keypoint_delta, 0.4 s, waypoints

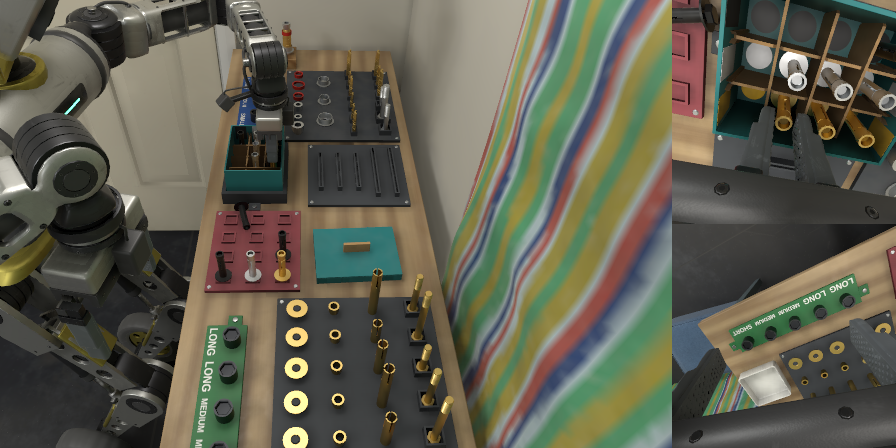R -221 507 353, 0 100 0, 17 0 99, 110. L -104 701 867, 0 100 0, -4 0 100, 18. Base. Camera 777, 3 72 69, 100 -4 0

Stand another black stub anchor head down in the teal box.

R500500500 L511470435500500507500501495 B500500500
